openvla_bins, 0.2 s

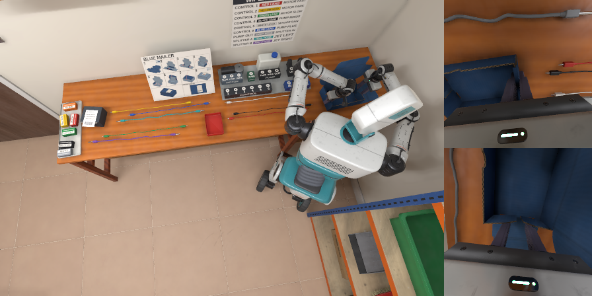R 919 -381 1574, -1 24 97, -23 -95 23, 40. L 698 -306 1563, -4 15 99, -97 22 -7, 9. Base. Camera 2217, 0 -32 -95

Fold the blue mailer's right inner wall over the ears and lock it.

145 124 123 129 128 131 79 122 126 129 128 131 135 0 128 128 128
